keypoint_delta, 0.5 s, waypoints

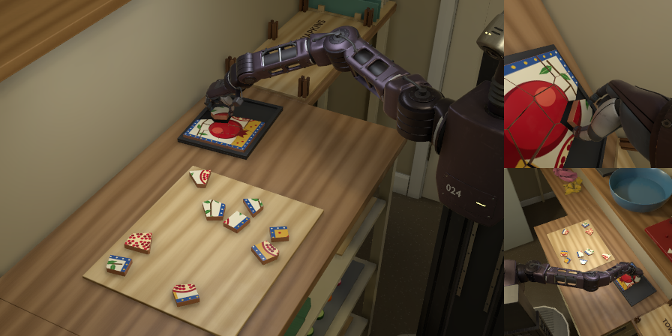R -81 1093 1705, 10 96 27, -94 0 35, 28, tips 13 12 104, 13 67 105, 6 37 53, -8 36 47, -18 35 42. Base. Camera 1138, 0 60 80, 100 -1 0

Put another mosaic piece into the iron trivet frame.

R500509498488499506517499496t501513498i501487498m500500501r500500500l500500500 B500500500
